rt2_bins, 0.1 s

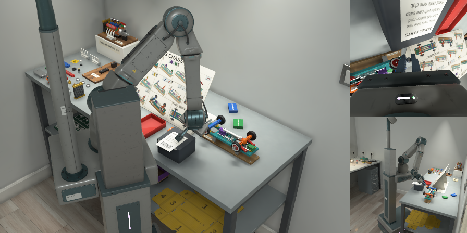R 131 -358 96, 65 -23 -72, 67 61 41, 14. Base. Camera -1190 162 1134, 78 -26 -57, -32 -95 0

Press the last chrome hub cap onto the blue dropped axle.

0 124 124 126 124 121 112 255 128 128 128
